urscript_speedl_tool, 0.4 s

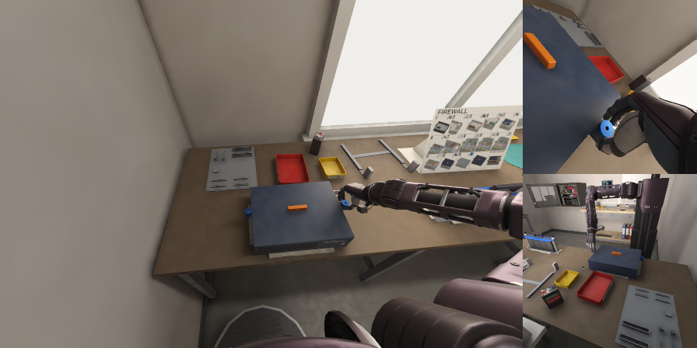R 305 558 361, -1 100 0, -30 0 95, 28, tips 12 19 104, 20 60 106, 5 60 105, -8 34 55, -18 32 50. Base. Head -12 48. Camera 662, 0 74 67, 100 0 0

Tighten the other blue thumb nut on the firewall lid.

speedl(in_tool([-0.001, 0.001, 0.001, 0.00, 0.00, 0.00]), a=5)
rq_move(200)
set_thumb([0.002, 0.012, 0.000])
set_index([0.000, -0.018, -0.002])
set_middle([0.000, -0.011, 0.000])
set_ring([0.000, 0.000, 0.000])
set_little([0.000, 0.000, 0.000])
set_base([0.000, 0.000, 0.000])
set_head([0.00, 0.00])
